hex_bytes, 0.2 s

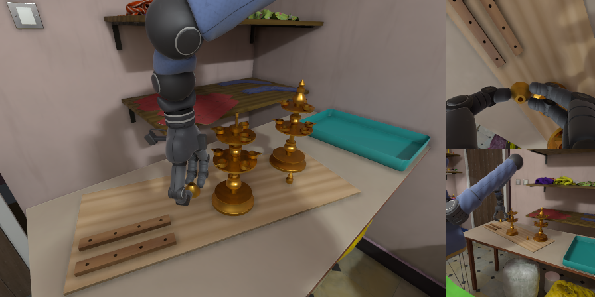R -70 355 419, 7 100 -1, 23 -1 97, 29, tips 0 -28 159, 15 23 160, -15 24 160. Camera 478, 1 49 87, 100 -2 0

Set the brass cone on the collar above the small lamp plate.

7FE81A62E867803C03E7D800800800800800800800800800
